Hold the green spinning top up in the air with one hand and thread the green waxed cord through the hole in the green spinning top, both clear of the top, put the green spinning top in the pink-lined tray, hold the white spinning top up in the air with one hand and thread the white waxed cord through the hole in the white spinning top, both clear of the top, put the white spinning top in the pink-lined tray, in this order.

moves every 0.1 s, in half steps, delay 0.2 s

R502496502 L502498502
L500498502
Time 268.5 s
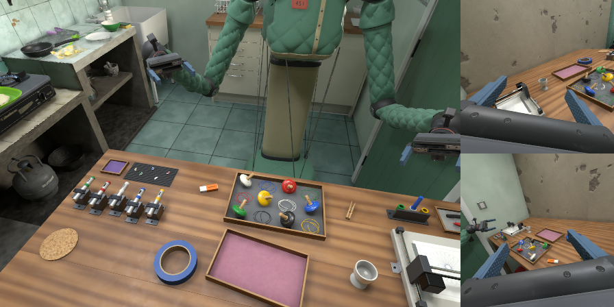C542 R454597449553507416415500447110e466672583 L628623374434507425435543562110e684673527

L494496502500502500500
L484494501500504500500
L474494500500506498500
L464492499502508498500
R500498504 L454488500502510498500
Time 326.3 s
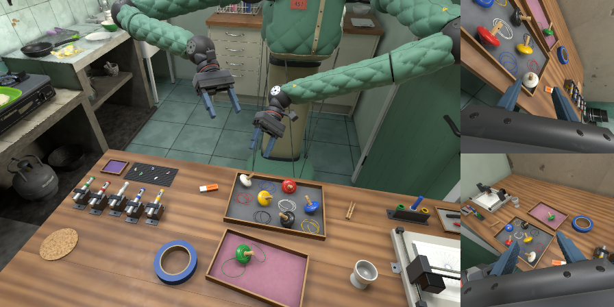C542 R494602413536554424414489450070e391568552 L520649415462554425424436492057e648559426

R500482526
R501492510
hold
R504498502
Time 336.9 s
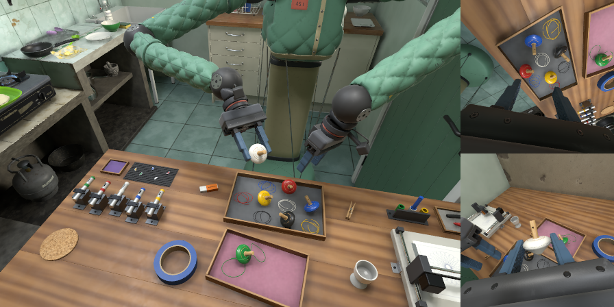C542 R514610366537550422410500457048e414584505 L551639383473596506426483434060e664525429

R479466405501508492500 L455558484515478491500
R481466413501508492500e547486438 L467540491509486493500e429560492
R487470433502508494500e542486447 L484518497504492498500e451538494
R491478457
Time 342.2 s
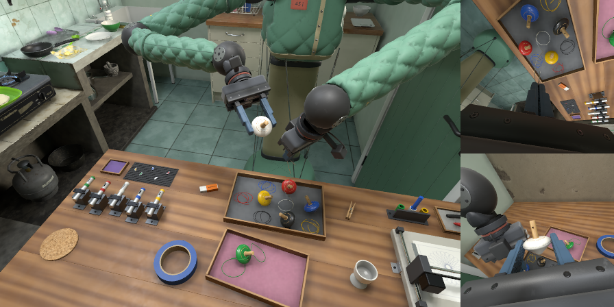C542 R518593378537544418407511464048e409584512 L536620383481592534417504444001e651529427

R538480595498500498500e490512525 L505392532511522509500e492484503
R553482556498500498500e511518489 L507392534511522509500e492486503
R565486509498498498500e532524453 L509398535511522509500e492488501
R566492467e547524432 L509400533511522509500e490488501
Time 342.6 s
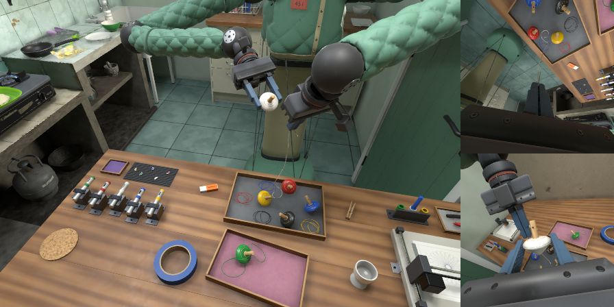C542 R525589401538541417408512464048e406586520 L537595389483588544408501461001e655520429

R556496445e551520430 L508410529511520509500e486490501
R549498438e551516430 L509436515509516507500e484500497
R548500442500500500500e549512434 L512464501506510506500e481514493
R537496457 L513492489504506504500e481522493
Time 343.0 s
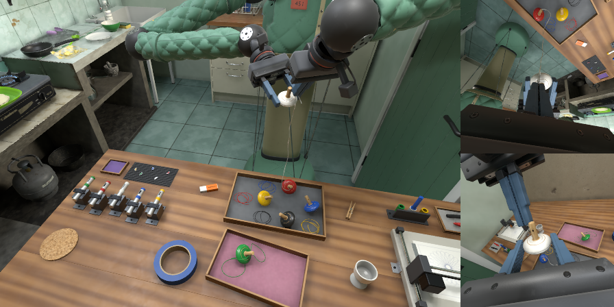C542 R536588395539540417408513463049e413589510 L538578394485584552403498474001e656516430

R526496474 L513506485
R513494489 L508508493
hold
L502498504
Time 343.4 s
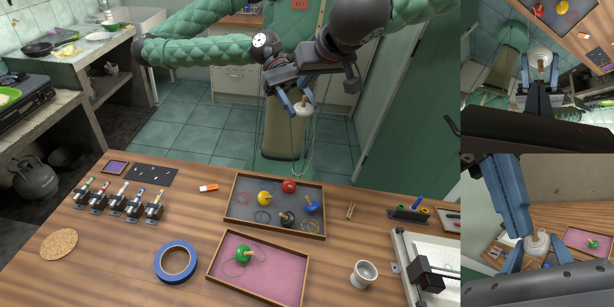C542 R544588384539540417408513463048e421591500 L540575392485582555402496479001e656517430

hold
R504498502 L504498502
hold
L504498500
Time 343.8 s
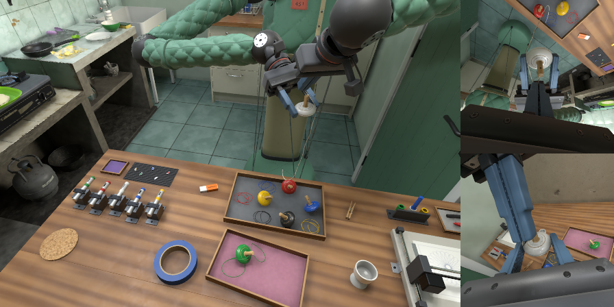C542 R543588384539540417408513463048e421591500 L540575392485582555402496479001e656517430

hold
hold
hold
hold
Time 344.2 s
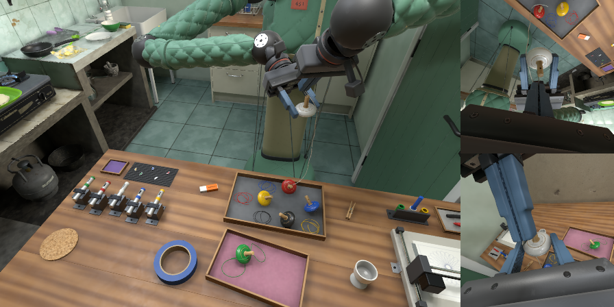C542 R544588384539540417408513463048e421591500 L540575391485582555402496479001e656517430

hold
L504498502
hold
hold
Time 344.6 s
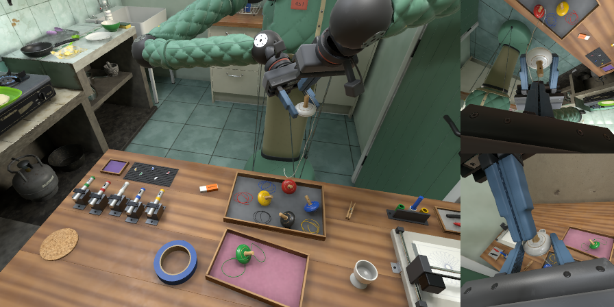C542 R544588384539540417408513463048e421591500 L540575392485582555402496479001e656517430

hold
hold
hold
hold
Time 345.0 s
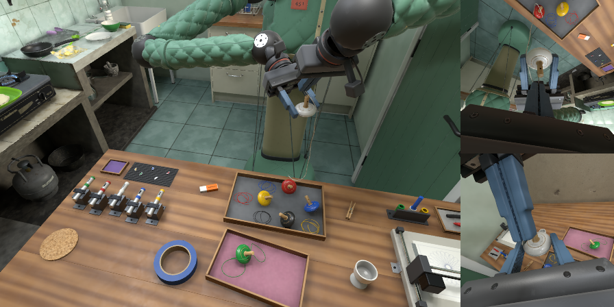C542 R544588384539540417408513463048e421591500 L540575391485582555402496479001e656517430

hold
hold
hold
hold
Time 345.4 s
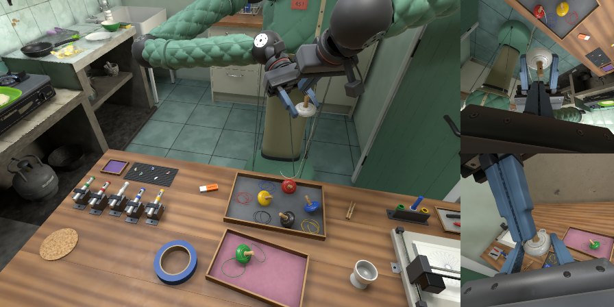C542 R544588384539540417408513463048e421591500 L540575391485582555402496479001e656517430

hold
hold
hold
hold
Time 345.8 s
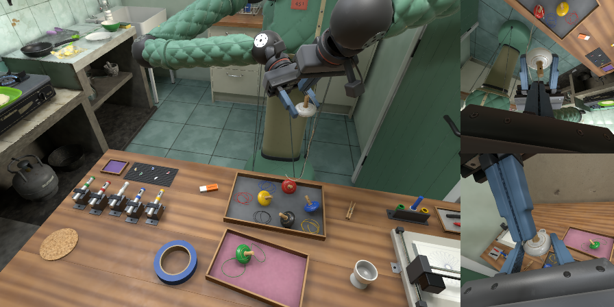C542 R544588384539540417408513463048e421591500 L540575391485582555402496479001e656517430

hold
hold
hold
hold
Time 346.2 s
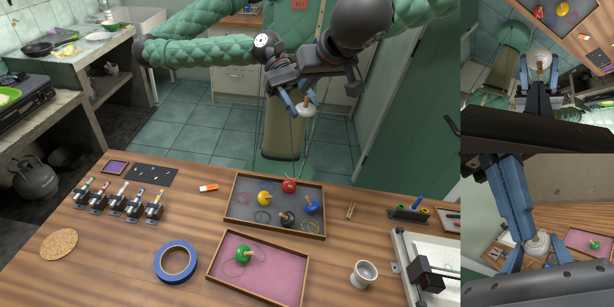C542 R544588384539540417408513463048e421591500 L540575391485582555402496479001e656517430

hold
hold
hold
hold
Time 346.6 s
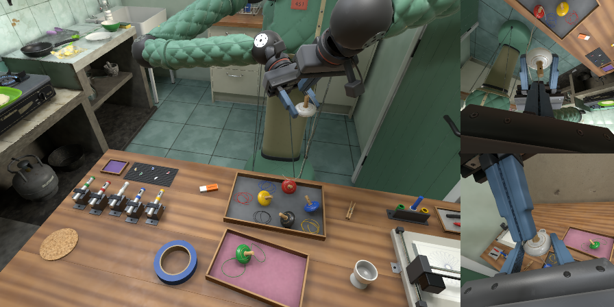C542 R544588384539540417408513463048e421591500 L540575391485582555402496479001e656517430

hold
hold
hold
hold
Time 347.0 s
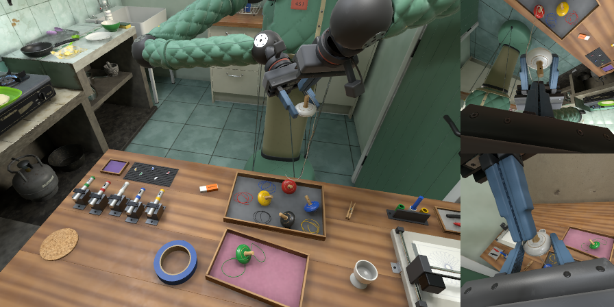C542 R544588384539540417408513463048e421591500 L540575391485582555402496479001e656517430

hold
L506484504500498498500
L508472501500494496500
L514460499501488490500
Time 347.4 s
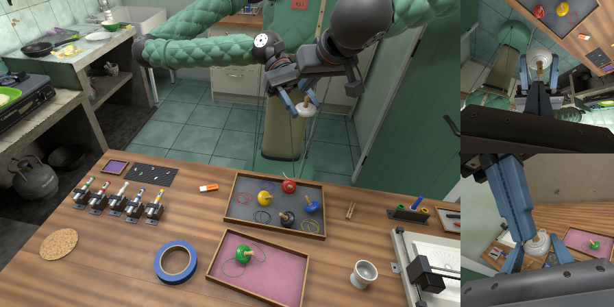C542 R544588384539540417408513463048e421591500 L540575391485582555402496479001e656517430

L518458497501482486500e482480503
L521468490501476482500e480478504
L521484486500472478500e478486502
L521494482502470476500e474492500
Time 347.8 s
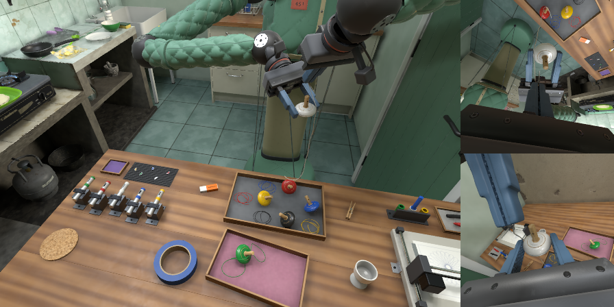C542 R544588384539540417408513463048e421591500 L543568391486583554405504469001e657511431

L521498480502470476500e474496500
R502498502 L521498480500468478500e476494500
L521496482500468478500
R502494504500498500500 L521496484500468476500
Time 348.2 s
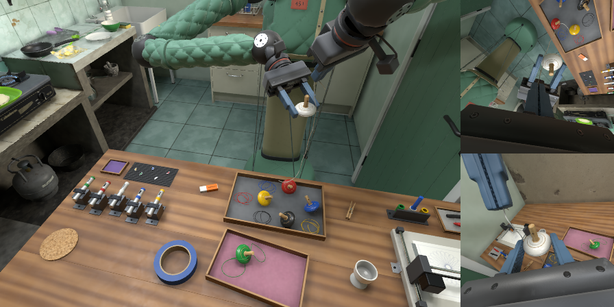C542 R544588384539540417408513463048e421591500 L547567386489584553416520450001e656506433

R504496504500496500500 L521498484498470476500
R504496502498494498500 L519496484498468478500e470494498
R504496502498492498500 L519498484498468478500e472498498
R504496504498488498500 L517500489498468478500e479518492
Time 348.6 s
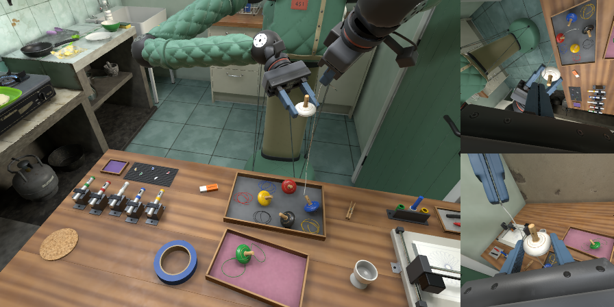C542 R544588384541540418409513461048e420591500 L550567382491586550434533432001e655502434

R506494504500486498500 L513500493498468478500e483526489
R506494504498484496500 L512502497498468478500e479516492
R506494504498484496500 L510500501498468478500e472500496
R504496504498484496500 L506500504498468478500e470496500
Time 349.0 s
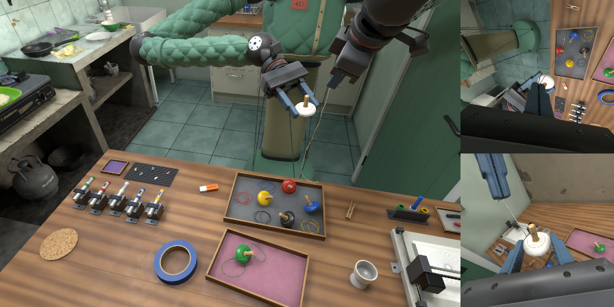C542 R544588384547539421412514455048e418589501 L553568380493588548455540420001e655502434

R504494504498484496500 L504500504498466480500e477512494
R504494504498484496500 L506502504498468480500e485526489
R506496504498484496500 L508502503498468480500
R508496503498484496500 L508502503496466480500
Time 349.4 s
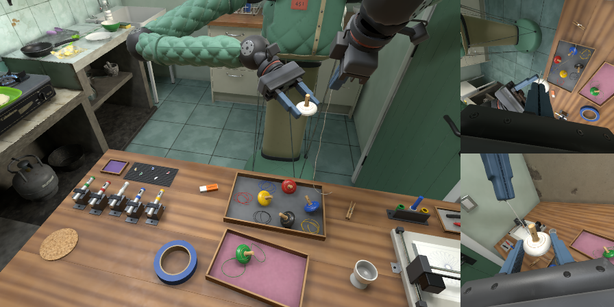C542 R544587385558535427419516444048e415584503 L553568380496589545486544412001e655500435

R506494504498484496500 L506500504496466480500
R504492506496484496500 L506502506496466480500e479518492
R505494508498484496500 L504500504496468480500
R506496506498484494500e497454488 L506502504496466480500
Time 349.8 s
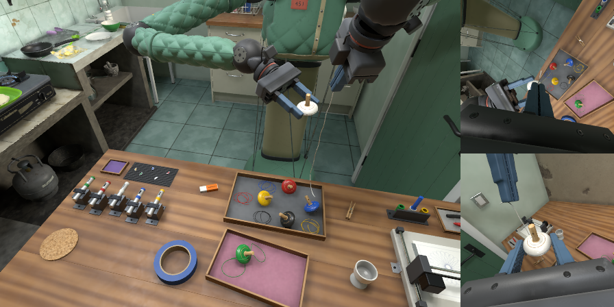C542 R545587385567532433427517434048e413579504 L555569380499590543514543411001e655498436

R506494504498484494500 L506498504497466482500
R504494506496484496500 L506500504497466482500e479516492
R504494506496484496500e505490490 L506502504495466482500e485532485
R506494506498484496500 L506504504495466482500
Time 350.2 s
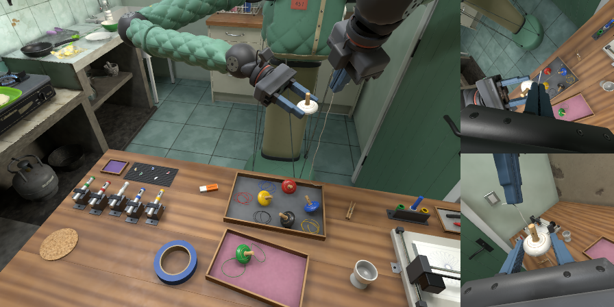C542 R545586385576528441435519426048e411570504 L555570380501591541541537417001e654496436

R508492505498484496500e515550493 L506502502495466482500
R506494506496484494500e520568494 L504498502495466482500
R504492506496484494500 L502500504495466482500e475516490
R504494506496486494500 L502500504495466482500e483530485
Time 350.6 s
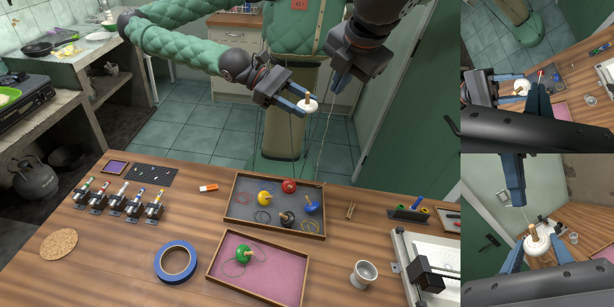C542 R546585385583525449445518419048e412575504 L556571380503592538565527429001e654495437

R506494506496486494500 L506500502495466482500
R506494506496484494500 L506500502495466484500
R504494506496484494500 L504500504493464485500
R504494506496486494500 L502500504493466485500
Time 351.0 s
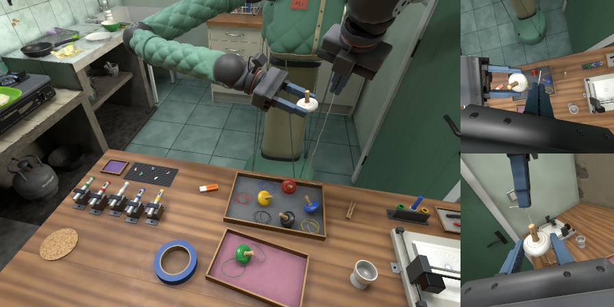C542 R546585386588520457453518413048e414583505 L556572380506593536581516444001e654496436

R504492506496486494500 L502498504493466485500e479524488
R504492504496484494500 L502500502493466485500
R504494504496484494500 L506502500493464485500
R504494504498486494500 L502500502493466485500
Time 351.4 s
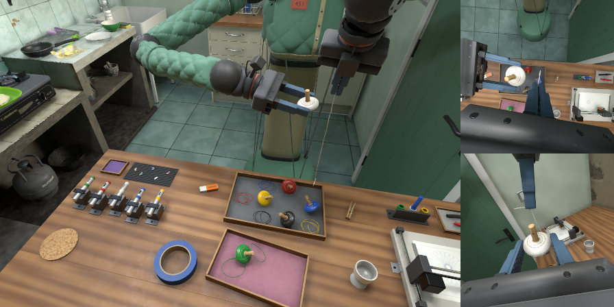C542 R546584387593515468465517408048e419595504 L556572380508594533595502469001e653494437

R502494506498486494500 L502500504493466485500e475516492
R500492504496488496500 L502500504493464485500e483528487
R504496504498492496500 L504500504491464487500
R504496504498494496500 L502500504491464487500
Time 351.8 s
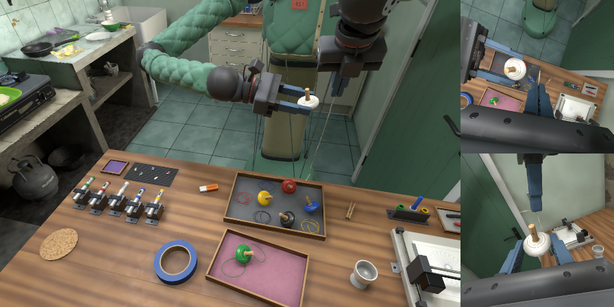C542 R546583387597510478476516404048e423601503 L556573380511595530599490495001e652493437

L498498506491466487500
L494502506491466487500
R502496502500498500500 L492500507491466487500e473524488
R502496502 L494500506493472489500e479530486
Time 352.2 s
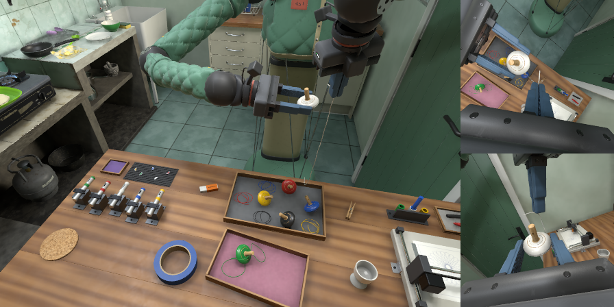C542 R546583387598508481480515403048e424602502 L556574380513595528597481518001e650491438

L500500504495480492500
hold
L502498504498496500500
hold
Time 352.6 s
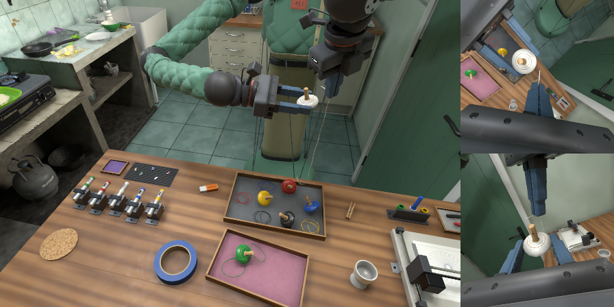C542 R546583387598508482481515403048e424602502 L554574381516595526589475539001e649492438

hold
hold
hold
hold
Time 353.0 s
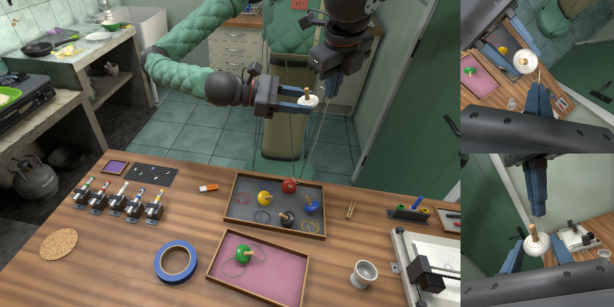C542 R546583388598508482481515403048e424602502 L554574381515596525588476540001e649491438

R500496502 L502496504
hold
R502496502
hold
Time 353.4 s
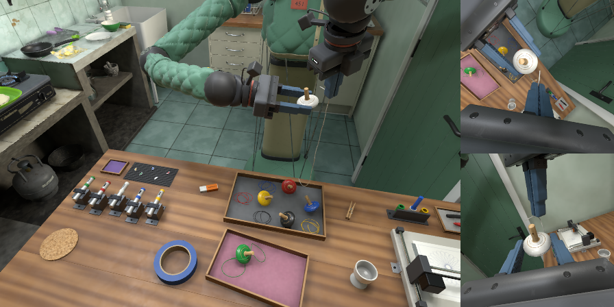C542 R546583387598508482481515403048e424602502 L554574381515596525588475540001e649491438

hold
hold
hold
hold
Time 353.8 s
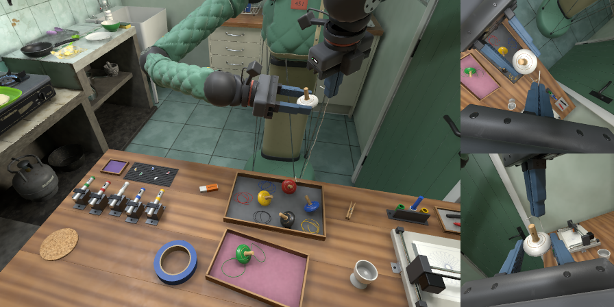C542 R546583387598508482481515403048e424602502 L554574381515596525588476540001e649491438

hold
hold
hold
hold
